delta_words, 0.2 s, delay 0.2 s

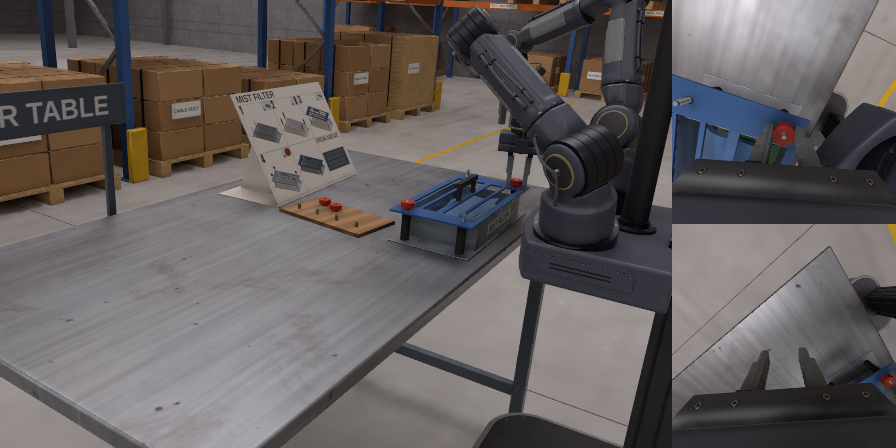R 512 298 1830, 0 100 0, 39 0 -92, 39. L 479 399 1551, 0 100 1, 95 0 -31, 28. Base. Camera 491, 2 33 94, 100 -5 0

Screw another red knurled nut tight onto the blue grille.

R right 0 L right 0 tipaway 0 open 17 B500500500
